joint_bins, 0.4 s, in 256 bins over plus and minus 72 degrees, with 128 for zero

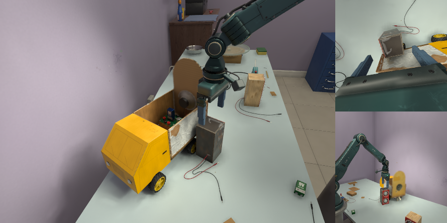R joints 51 29 103 0 48 19, 288 -352 198, 0 0 -100, 94 35 0, 110. Camera 634 40 576, -35 -74 -58, -88 47 -8

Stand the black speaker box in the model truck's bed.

128 131 130 128 123 127 236
